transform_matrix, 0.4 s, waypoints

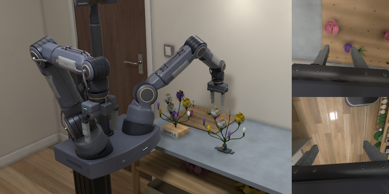R 359 -337 416, 0 0 -100, 0 100 0, 110. L 161 712 134, 0 3 -100, -100 -4 -1, 53. Base. Camera 1239 -1062 973, -63 68 -36, 74 67 -4
right matrix: -1.000 0.001 -0.002 0.359 0.001 1.000 0.002 -0.337 0.002 0.002 -1.000 0.416; gripper: 0.110
left matrix: 0.045 -0.999 0.004 0.161 -0.999 -0.045 0.030 0.712 -0.030 -0.006 -1.000 0.134; gripper: 0.053
base: 0.000 0.000 0.000

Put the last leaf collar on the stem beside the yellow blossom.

right matrix: -1.000 0.001 -0.001 0.358 0.001 1.000 0.002 -0.336 0.001 0.002 -1.000 0.416
left matrix: 0.044 -0.999 0.000 0.068 -0.999 -0.044 -0.003 0.774 0.003 0.000 -1.000 0.074
